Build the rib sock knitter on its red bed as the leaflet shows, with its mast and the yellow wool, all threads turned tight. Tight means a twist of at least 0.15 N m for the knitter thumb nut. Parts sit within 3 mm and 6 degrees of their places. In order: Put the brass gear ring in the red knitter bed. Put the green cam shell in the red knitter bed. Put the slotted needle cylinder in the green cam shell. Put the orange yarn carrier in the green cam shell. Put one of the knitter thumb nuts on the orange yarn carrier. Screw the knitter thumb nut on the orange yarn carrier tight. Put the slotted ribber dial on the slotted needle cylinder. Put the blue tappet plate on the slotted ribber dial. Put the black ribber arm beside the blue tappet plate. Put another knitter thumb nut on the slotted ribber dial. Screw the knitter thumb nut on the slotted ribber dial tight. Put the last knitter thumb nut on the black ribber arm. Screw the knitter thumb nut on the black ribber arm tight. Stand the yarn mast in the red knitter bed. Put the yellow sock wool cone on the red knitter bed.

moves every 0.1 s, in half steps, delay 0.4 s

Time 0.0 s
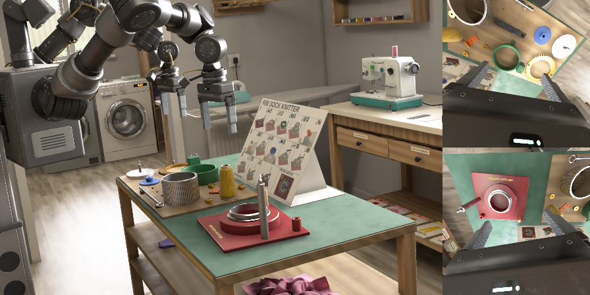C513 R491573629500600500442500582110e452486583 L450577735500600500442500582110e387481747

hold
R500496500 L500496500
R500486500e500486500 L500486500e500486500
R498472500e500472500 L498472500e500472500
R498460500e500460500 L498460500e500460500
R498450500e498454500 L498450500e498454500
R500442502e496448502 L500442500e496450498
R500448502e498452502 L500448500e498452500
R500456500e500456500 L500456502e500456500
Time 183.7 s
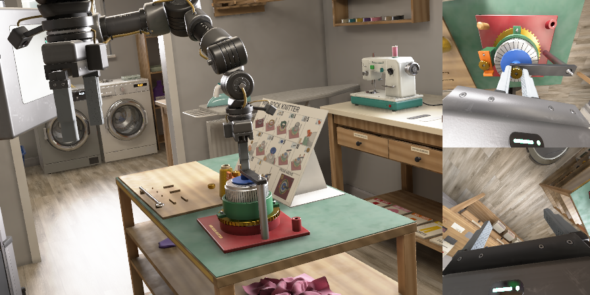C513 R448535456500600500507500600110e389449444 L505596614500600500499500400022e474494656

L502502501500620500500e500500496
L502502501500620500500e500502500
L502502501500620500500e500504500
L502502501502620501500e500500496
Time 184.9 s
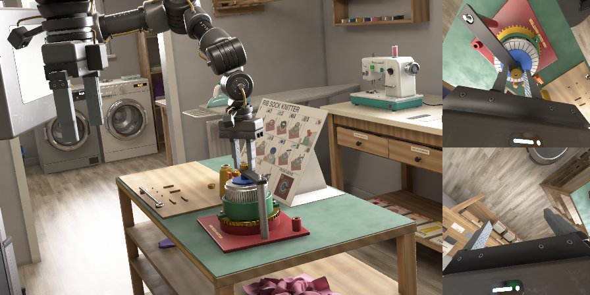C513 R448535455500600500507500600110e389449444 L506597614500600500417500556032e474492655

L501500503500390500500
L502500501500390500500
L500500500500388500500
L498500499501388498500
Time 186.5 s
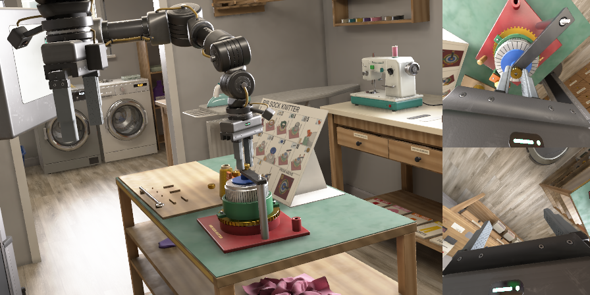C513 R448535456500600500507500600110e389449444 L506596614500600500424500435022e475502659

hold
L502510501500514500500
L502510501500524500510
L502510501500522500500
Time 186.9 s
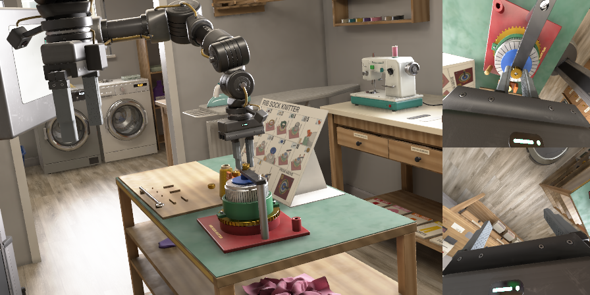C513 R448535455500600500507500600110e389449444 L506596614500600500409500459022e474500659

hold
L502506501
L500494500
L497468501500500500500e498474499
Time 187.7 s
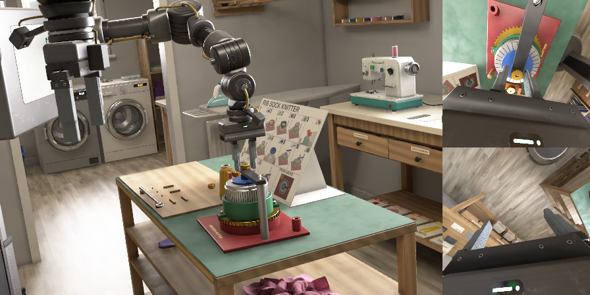C513 R448535456500600500507500600110e389449444 L506597614500600500405500470032e475499658

L467526618500486500500
L465532617499486502500
L463530616499486502500
L464528614502488501500
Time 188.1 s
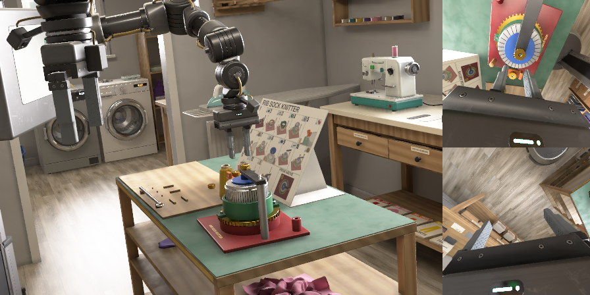C513 R448535455500600500507500600110e389449444 L502591624501600501406501466032e473493667

L465528612502488501503e453510591
L463530616500488500500e448510583
L464530614500488500500e441514586
L464532614500486500500e435532585
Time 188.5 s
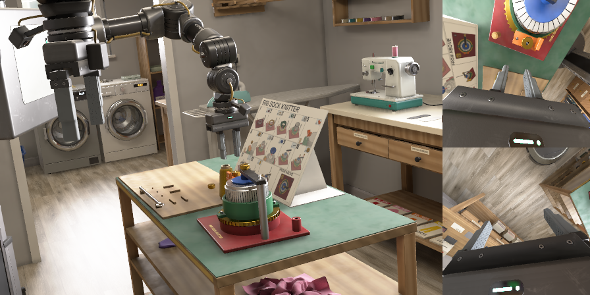C513 R448535456500600500507500600110e389449445 L495597648500600500410500457032e466497689

L467534613500486500500e435532578
L468546609500488500500
L469554603500488500500
L468562600502488501500
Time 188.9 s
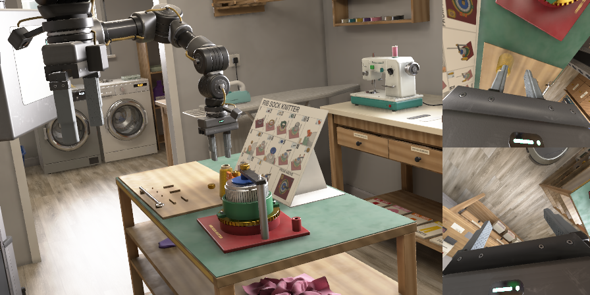C513 R448535456500600500507500600110e388449445 L488603672500600500414500449035e455499707

L471562595501490498500e452542537
L478552580501492498500e456536530
L481542563501492498500
L490530536
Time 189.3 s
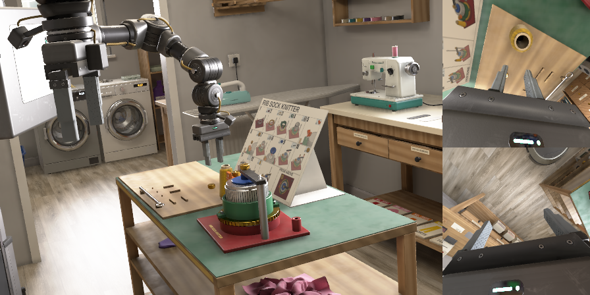C513 R448535456500600500507500600110e389449444 L481613694500600500419500441035e443506721

L496522514500498500500
L500514500
L501510498
hold
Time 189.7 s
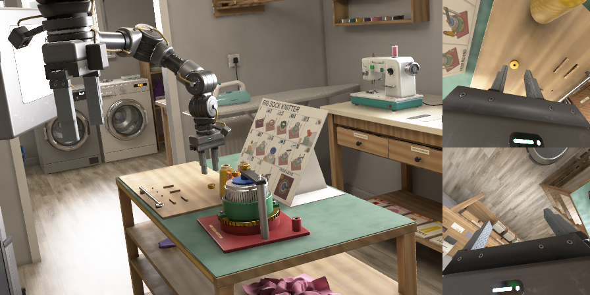C513 R448535456500600500507500600110e389449444 L477623709500600501422500437035e435513727

hold
hold
hold
hold
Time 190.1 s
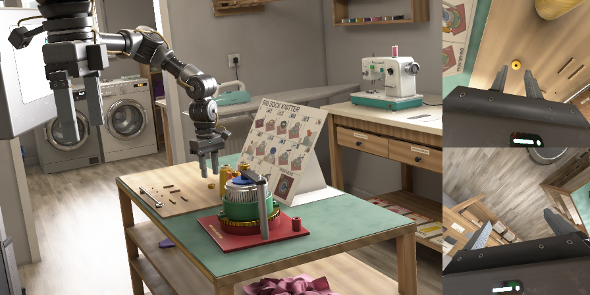C513 R448535455500600500507500600110e389449444 L477626710500600500423500437035e435515726

L498522499
L500542500500502500500
L499548502
L500536500
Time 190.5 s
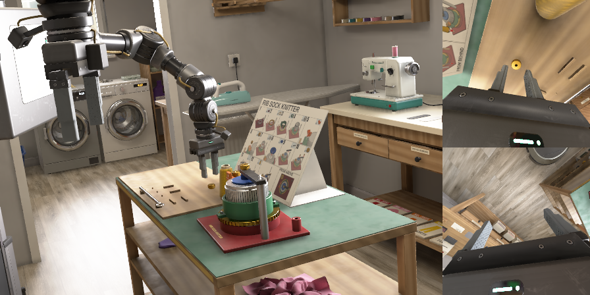C513 R448535456500600500507500600110e389449444 L477626710500600500423500437035e435515726

L500524500
L500512500
L501504498
hold
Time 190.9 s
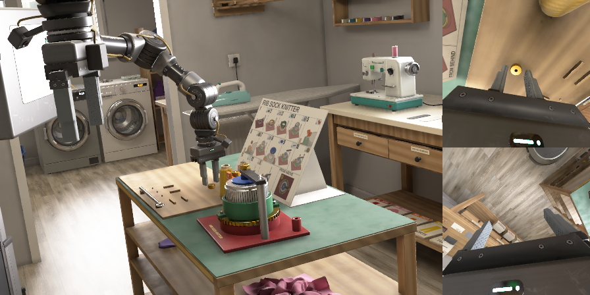C513 R448535456500600500507500600110e389449444 L477633710500600500422500437035e436519724

hold
L499500502500500500465
hold
hold
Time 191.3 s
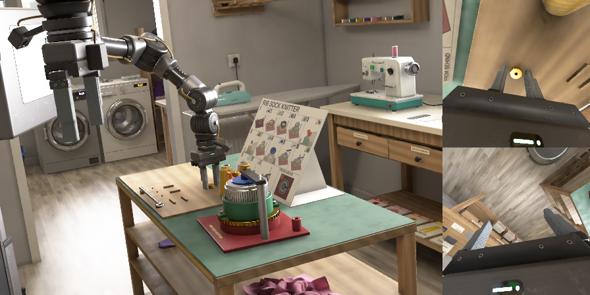C513 R448535456500600500507500600110e389449444 L477636710500600500422500437035e437521723

hold
hold
hold
L504468486500488500500
L509434470498474499500
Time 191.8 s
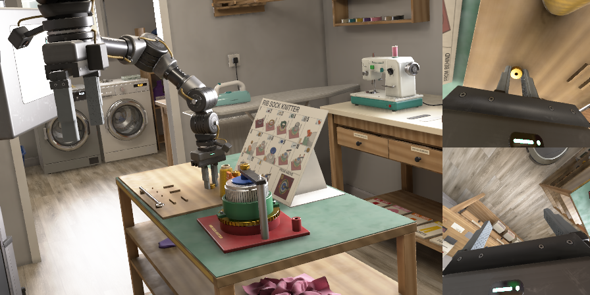C513 R448535456500600500507500600110e389449444 L477636710500600500422500437022e437521723

L517412445498450499500
L521410426500432500500
L527408411501422503500e530464481
L529412408501420503500e541464471
L530424404499414502500e549472462
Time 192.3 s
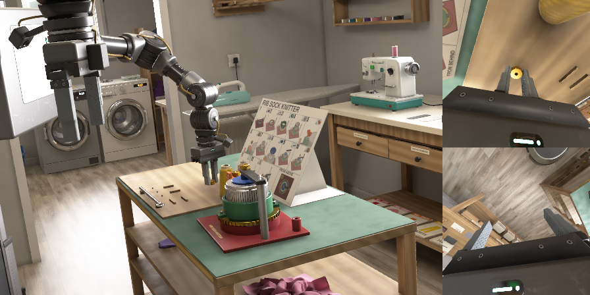C513 R448535456500600500507500600110e389449444 L478630707500600500428500431022e436518725

L531440397500406500500
L532454391500400500500
L534464385500394500500e570488425
L535468383499394502500e567480419
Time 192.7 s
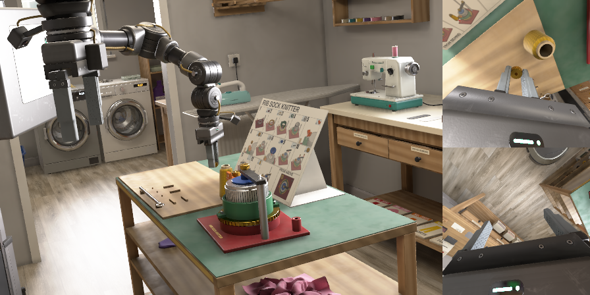C513 R448535456500600500507500600110e389449444 L482611691500600500471500404022e441511722

L536468382500392500500e568472410
L535468383500394500500e562464404
L534468385500394500500e555466400
L535466383500394500500e549466394
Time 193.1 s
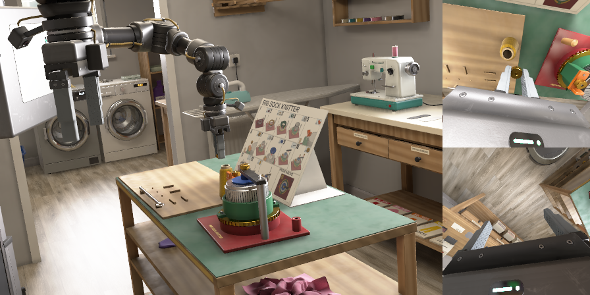C513 R448535456500600500507500600110e389448444 L489601669500600500539500408022e452508711

L533470387500394500500e541468392
L534470385500392500500e534470392
L534474385498392499500e527480388
L535482383498394499500e522492382
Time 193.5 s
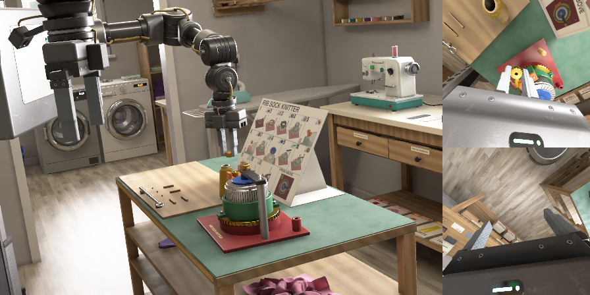C513 R448535455500600500507500600110e389448445 L496594645500600500591500460022e465501691

L536490386500394500500e515496378
L533496387500396500500e507510379
L532496388499398497500e499508378
L527498404499410497500e492514385
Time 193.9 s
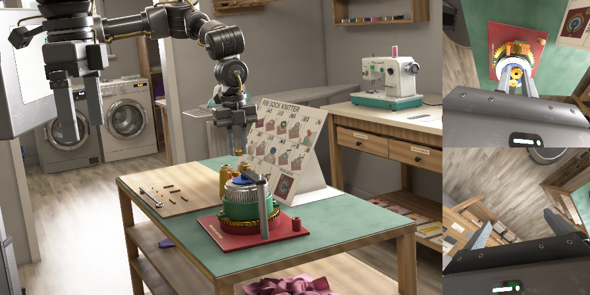C513 R448535456500600500507500600110e389449445 L503589621500600500594500534022e473496668

Re500496500 L522498425500428500500e488518404
L513508454500456500500
L507516481500480500500
L504510498
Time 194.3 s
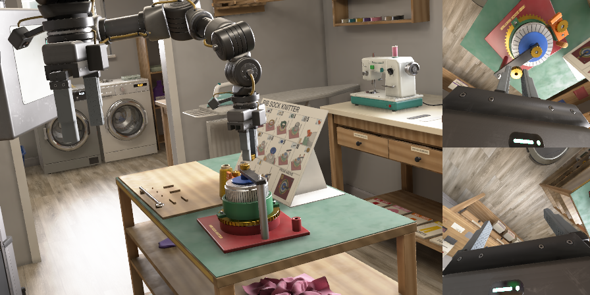C513 R448535455500600500507500600110e389449445 L510587598500600500547500588022e475497643

L501512503
hold
hold
hold
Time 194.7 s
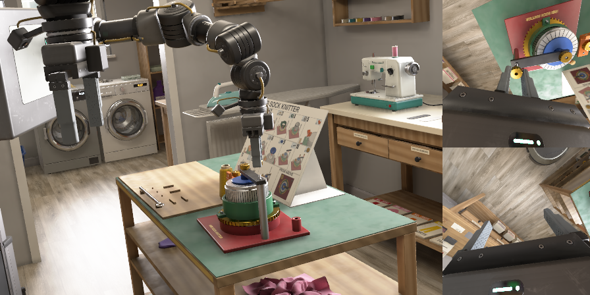C513 R448535455500600500507500600110e389448445 L514588587500600500513500599022e473501628

hold
hold
hold
hold
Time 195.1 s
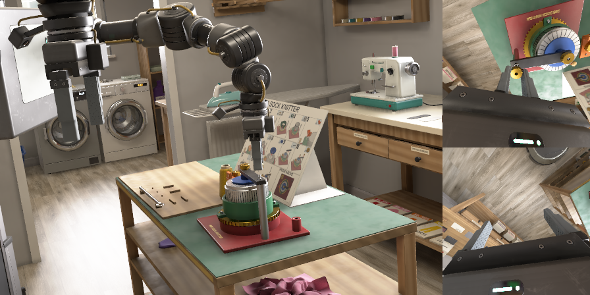C513 R448535456500600500507500600110e389448445 L514590587499600500513500599022e473502628

hold
hold
L499506502
L499514502501500498500
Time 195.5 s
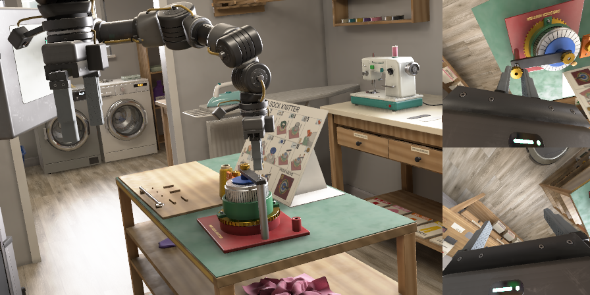C513 R448535455500600500507500600110e389448445 L514590587500600500513500599022e473502628

L499518502
L500516500
L500516500
L500516500
L499514502
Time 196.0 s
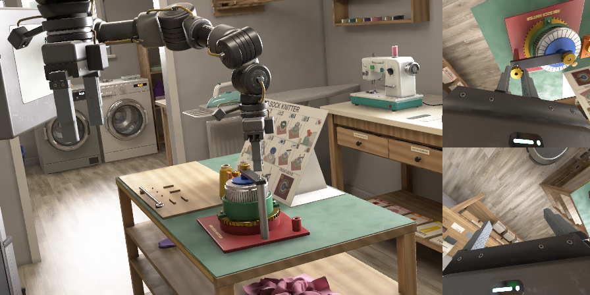C513 R448535455500600500507500600110e389448445 L514591587500600500513500599022e473503628

L499512502
L497508501
L497506501
hold
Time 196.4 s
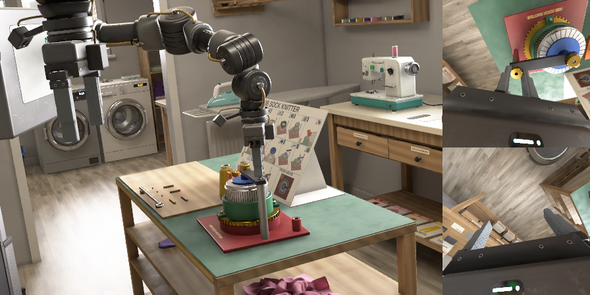C513 R448535455500600500507500600110e389448445 L514595587500600500513499599022e472505627

hold
L497504501500546500500
L500504500500594500500
L500504500502618501500e498470487
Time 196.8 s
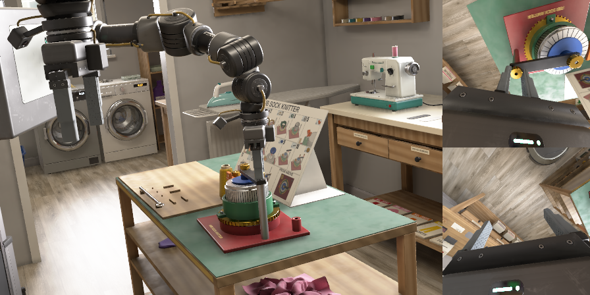C513 R448535455500600500507500600110e389448445 L514596587501600500513500599022e472506627

L500504500502620501500
L499504502502622501500e500480493
L499504502502620501500e501496498
L499504502500622500500e501502503
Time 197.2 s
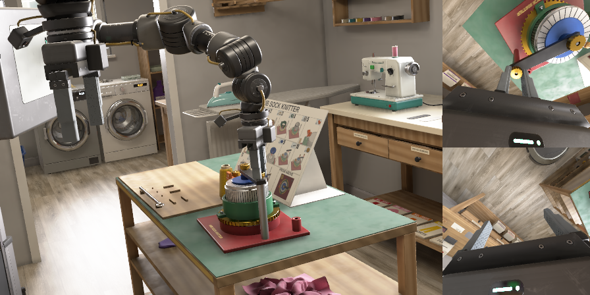C513 R448535456500600500507500600110e389448445 L514596587500600500552500586022e472504627

Re500502500 L499504502500620500500e500506500
L499504502500620500500e499506502
L500504500500620500500e500506500
L500504500500620500500e498502499
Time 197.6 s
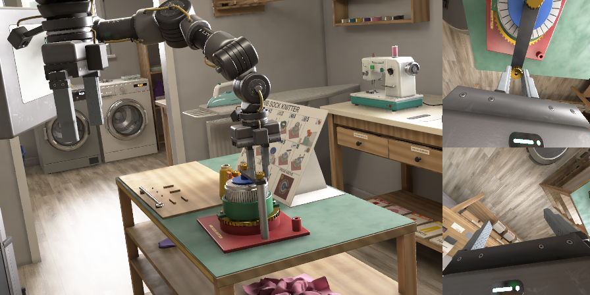C513 R448535455500600500507500600110e389448445 L514596587500600500598500517022e472500626

L500504500500620500500e501500498
L500504500500620500500e501498498
L500504500500620500500e502502501
L500504500500622500500e502504501
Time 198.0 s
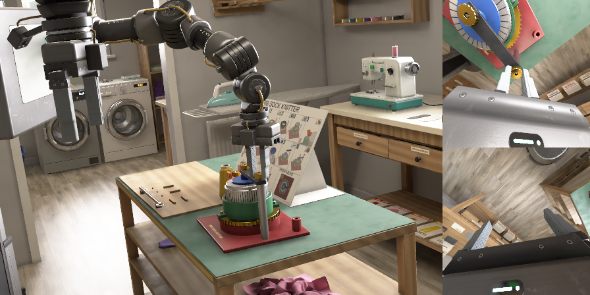C513 R448535455500600500507500600110e389448445 L514596587500600500578500438022e472500626

L500504500500620500500e501500498
L500504500500620500500e501502498
L500504500500620500500e501502498
L500504500500618500500e502506501
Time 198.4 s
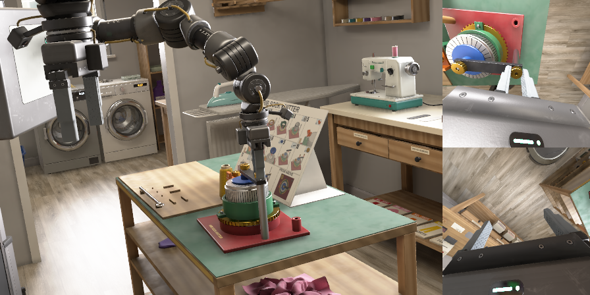C513 R448535455500600500507500600110e389449445 L514596587500600500505500400022e472500626

L500504500500620500500e502504501
L500504500500622500500e500506500
L500504500500620500500e500506500
L500504500500618500500
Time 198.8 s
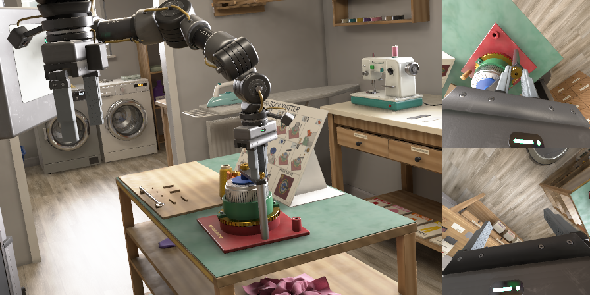C513 R448535456500600500507500600110e389448444 L514596587500600500428500430022e472500626

L500504500500612500500e499496497
L500504500500574500500
L498504499500530500500
hold
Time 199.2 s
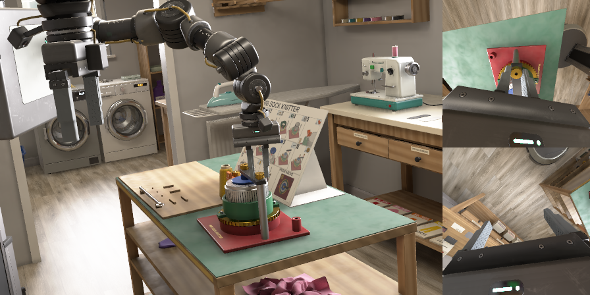C513 R448535456500600500507500600110e389449445 L514596587500600500400500508022e472500626

hold
L498504499500500500510
hold
hold
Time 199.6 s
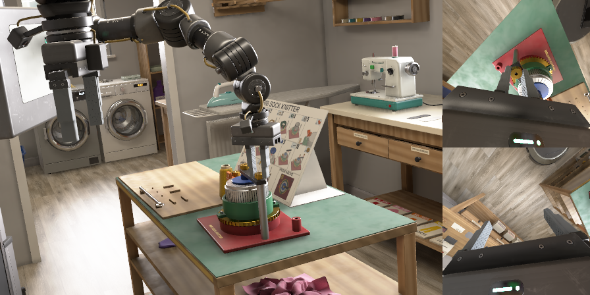C513 R448535456500600500507500600110e389448444 L514596587500600500413500549022e472499625

hold
L502498501500490500500
L500496500500452500500
L500494500500408500500
L500496500500384500500
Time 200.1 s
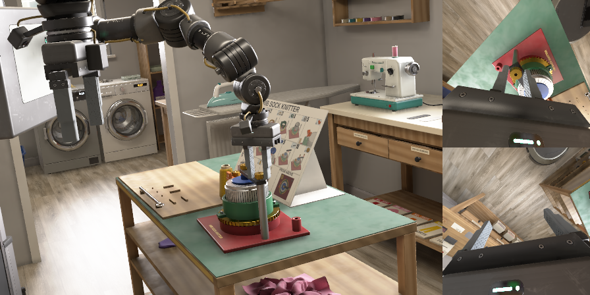C513 R448535455500600500507500600110e389448444 L514596587500600500413500550032e472499625

L501498503500380500500
L501500503500380500500
L500500500500378500500
L498500499500378500500e502510501
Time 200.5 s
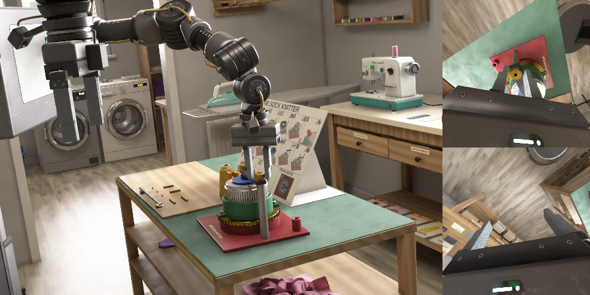C513 R448535455500600500507500600110e389448444 L514596587500600500402500520032e472501626

L500500500500380500500e499500502
L500498500500378500500
L500500500500378500500e503502499
L499502502500380500500e501496503
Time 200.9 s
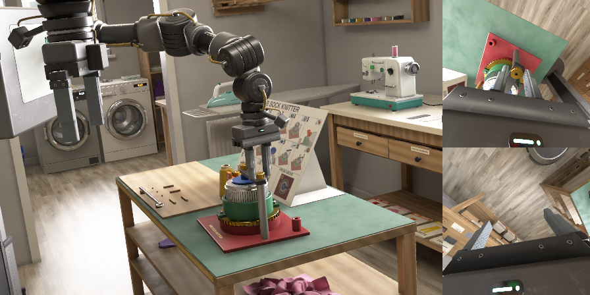C513 R448535456500600500507500600110e389448444 L514596587500600500421500438032e472506627

L500500500501382498500e500492500
L500500500500380500500
L500500500500380500500e498506499
L499500502500378500500e499498502
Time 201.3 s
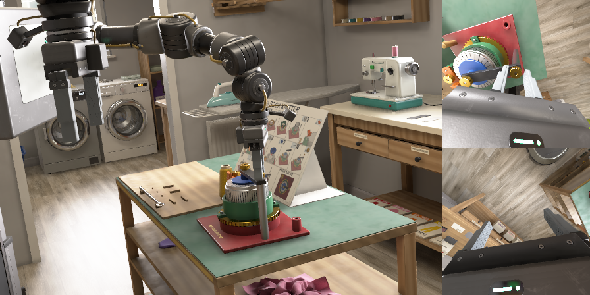C513 R448535455500600500507500600110e389448444 L514596587500600499495499400032e472507627

L500498500500380500500e502492497
L499498502500380500500e500498500
L500500500500378500500e498500496
L499500502500378500500e502502497
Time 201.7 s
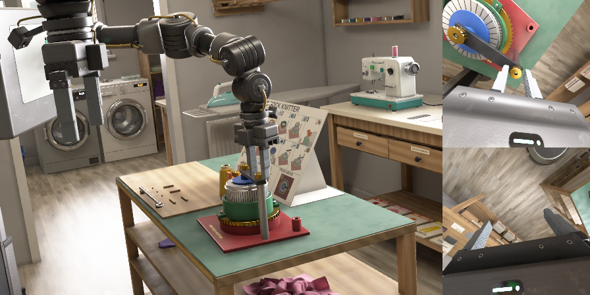C513 R448535455500600500507500600110e389448445 L514596587500600500572500431032e472508628

L500500500500378500500e497500498
L498500499500380500500e499498497
L500500500500388500468
L499500502500428500500e500502500
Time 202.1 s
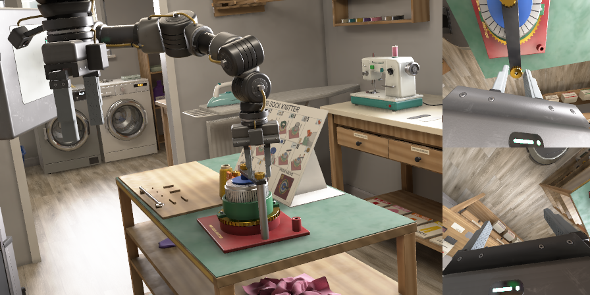C513 R448535455500600500507500600110e389448445 L514596587501600500600499509032e472507627

L499500502500468500500
hold
L500500500500508500500
L500500500500548500500
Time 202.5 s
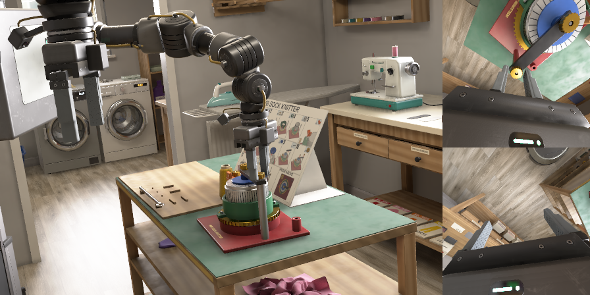C513 R448535455500600500507500600110e389449445 L514596587500600501560499580032e472507627

L500502500500592500500
L500502500500616500500
L500502500500620500500
L500502500500622500500e499470497
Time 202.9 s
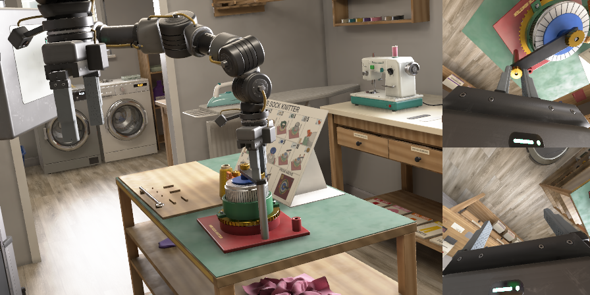C513 R448535456500600500507500600110e389449445 L514596587500600501550499587022e472507627

L500502500499622502500
L500502500500620500500e498490499
L500502500500620500500e500498500
L500502500500620500500e500500500
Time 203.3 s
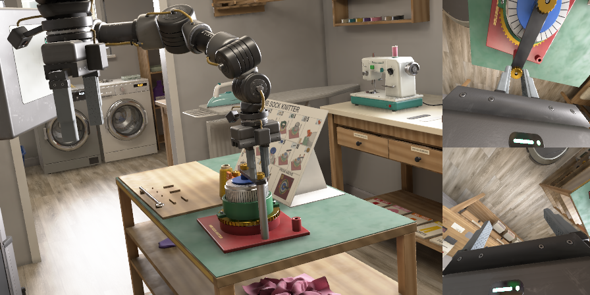C513 R448535456500600500507500600110e389449445 L514596587501600500595499531022e472503627

L500502500500620500500e502506501
L500502500500620500500e498504499
L500502500500620500500e498502499
L500502500500622500500e499498497
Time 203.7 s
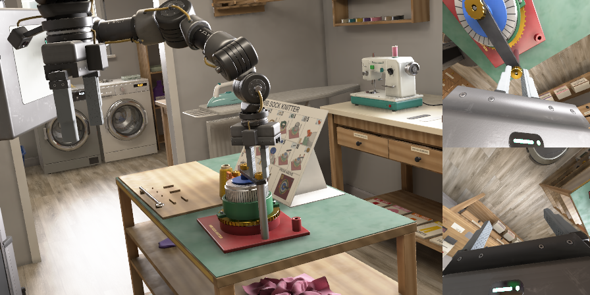C513 R448535455500600500507500600110e389448445 L514596587500600500586500448022e472500626

L500502500500622500500e501500498
L500502500500622500500e498506499
L500502500500620500500e500506500
L500502500500620500500e498504499
